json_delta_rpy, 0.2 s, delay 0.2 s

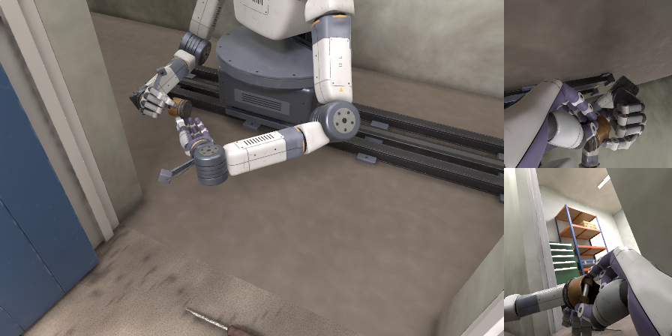R 450 115 237, -39 92 -7, 59 30 74, 20, tips 12 22 123, 16 70 125, 6 45 63, -10 43 56, -22 42 51. L 461 150 216, -9 -92 39, 23 36 90, 2, tips 17 -42 122, 21 -56 125, 4 -64 125, -12 -66 122, -28 -57 109. Base. Camera 744 891 746, -42 -61 -67, -82 57 1

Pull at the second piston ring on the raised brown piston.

{"right": {"grip": 0.05}, "left": {"position": {"x": 0.0, "y": 0.4, "z": -0.5}, "ring": {"ring_x": 0.0, "ring_y": 1.1, "ring_z": -0.1}}}
